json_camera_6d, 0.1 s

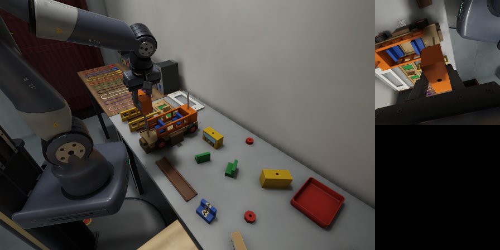R -167 -99 676, -18 58 80, -80 38 -46, 39. Base. Camera 594, -2 -79 -62
{"arm": {"position": [-0.167, -0.099, 0.676], "rotation": [0.568, 0.724, -0.391, -0.802, 0.381, -0.461], "gripper": 0.039}, "base": [0.000, 0.000, 0.000]}

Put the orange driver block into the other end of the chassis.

{"arm": {"position": [-0.166, -0.096, 0.679], "rotation": [0.568, 0.725, -0.390, -0.802, 0.381, -0.461], "gripper": 0.030}, "base": [0.000, 0.000, 0.000]}
